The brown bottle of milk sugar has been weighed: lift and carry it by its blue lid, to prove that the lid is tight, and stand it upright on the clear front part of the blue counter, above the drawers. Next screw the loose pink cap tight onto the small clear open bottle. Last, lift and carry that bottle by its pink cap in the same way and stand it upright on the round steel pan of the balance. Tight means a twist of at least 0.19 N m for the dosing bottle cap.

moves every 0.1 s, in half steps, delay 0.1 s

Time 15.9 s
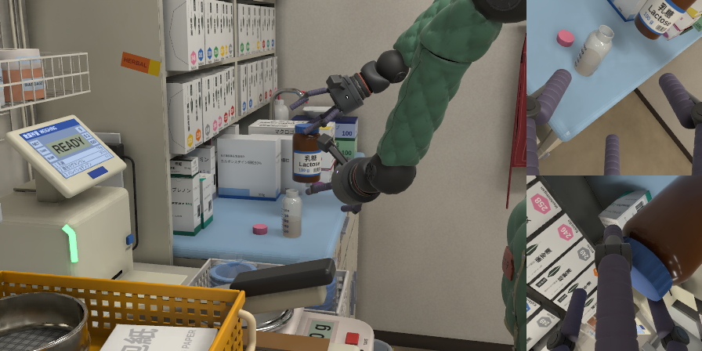C514 R527559610415553505552585496068e633469569 L536583546469536588537419546082e580490448

R507580515 L468556576517494507500e480602568
R505562509 L477540556512494504500e490580552
R505536503 L485522530
R504514499
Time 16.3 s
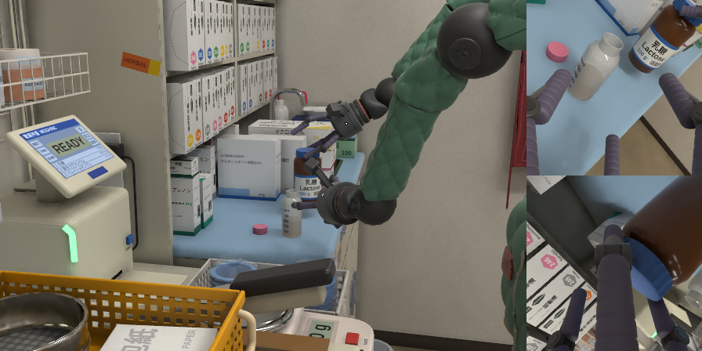C514 R528574614415553507552585495068e629479573 L530594561466526590538416539082e576507460

hold
R501496497
hold
hold
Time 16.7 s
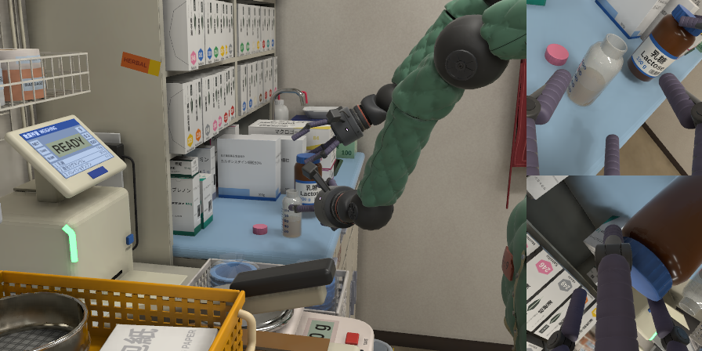C514 R528577614415553507552585495068e629481574 L529596562464525590538416538082e576509462

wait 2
R500494494 L501494496
hold
R500494494
hold
